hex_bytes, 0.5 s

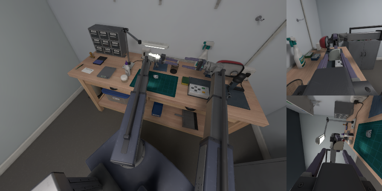R 333 455 706, -96 0 29, -1 100 0, 58. L 272 474 733, 96 7 -29, -28 -1 -96, 41. Camera 720, 0 78 63, 100 0 0

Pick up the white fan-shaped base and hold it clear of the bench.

7FB7FF8A08008008004668657FC8177EF86E82E915
